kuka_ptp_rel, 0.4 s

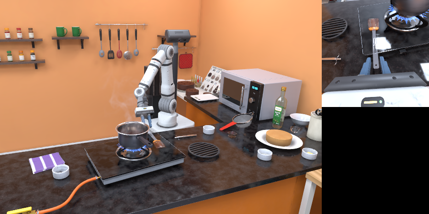R joints 67 1 135 71 38 67, 341 -335 92, 69 -15 -71, -19 -98 2, 26. Torso joints 381. Base. Camera 1650 -1088 740, -79 51 -33, 54 84 2

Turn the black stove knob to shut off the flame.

PTP_REL {A1 4.91, A2 0.03, A3 0.62, A4 -0.61, A5 6.81, A6 -19.41}
